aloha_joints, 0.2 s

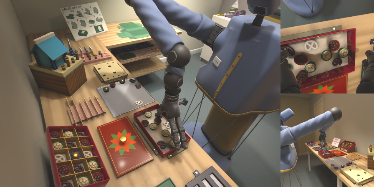R joints 115 9 -106 119 -57 11 114, 547 189 36, 1 20 -98, 3 98 20, 152, tips 0 -120 156, 15 119 160, -15 118 161. Torso joints 498. Base. Camera 855 599 674, -26 -71 -65, -95 31 5
[2.008, 0.154, -1.849, 2.083, -0.990, 0.189, 1.994, 1.00, 0.000, -0.120, 0.156, 0.015, 0.119, 0.160, -0.015, 0.118, 0.161, 0.498, 0.000, 0.000, 0.000]

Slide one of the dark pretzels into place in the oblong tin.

[2.015, 0.177, -1.861, 2.100, -0.978, 0.187, 1.986, 1.00, 0.000, -0.118, 0.157, 0.015, 0.119, 0.161, -0.015, 0.118, 0.160, 0.498, 0.000, 0.000, 0.000]
